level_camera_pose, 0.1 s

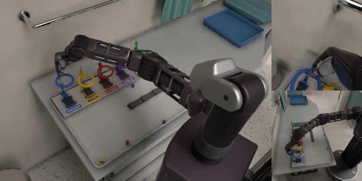R -267 748 732, -24 94 -23, -61 3 79, 4, tips 13 28 105, 13 51 106, 5 36 58, -8 34 51, -18 33 47. Base. Camera 1684, 5 76 65, 100 -7 0
R433687433476594477439503579004t500500500i500500500m500500500r500500500l500500500 B500500500

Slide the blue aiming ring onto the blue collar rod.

R433688433475594477440504580000t501504499i500496499
